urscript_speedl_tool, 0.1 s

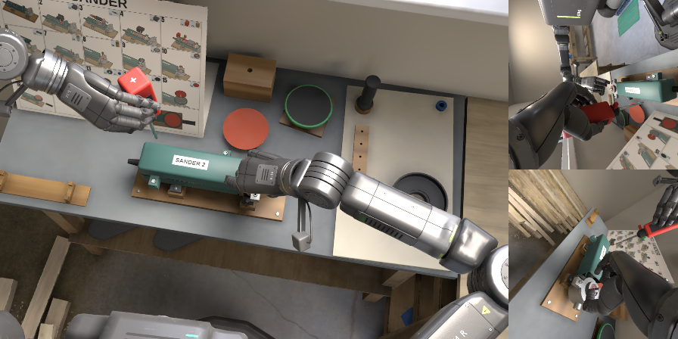R 9 1021 363, -1 96 28, -98 -6 17, 20, tips 17 23 107, 17 71 108, 6 44 74, -10 40 66, -21 39 59. L -197 862 451, 58 69 43, -58 -2 81, 35, tips 16 -22 124, 21 -72 126, 4 -72 125, -12 -71 121, -27 -88 110. Base. Camera 1143, 0 93 36, 100 0 0

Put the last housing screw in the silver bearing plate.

speedl(in_tool([-0.089, -0.084, -0.012, 0.07, 0.14, 0.63]), a=5) # right
rq_move(202) # right
set_thumb([0.000, 0.000, 0.000]) # right
set_index([0.000, 0.000, 0.000]) # right
set_middle([0.000, 0.000, 0.000]) # right
set_ring([0.000, 0.000, 0.000]) # right
set_little([0.000, 0.000, 0.000]) # right
speedl(in_tool([-0.072, -0.207, 0.079, 0.07, 0.01, 0.07]), a=5) # left
rq_move(200) # left
set_thumb([0.000, 0.000, 0.000]) # left
set_index([0.000, 0.000, 0.000]) # left
set_middle([0.000, 0.000, 0.000]) # left
set_ring([0.000, 0.000, 0.000]) # left
set_little([0.000, 0.000, 0.000]) # left
set_base([0.000, 0.000, 0.00])
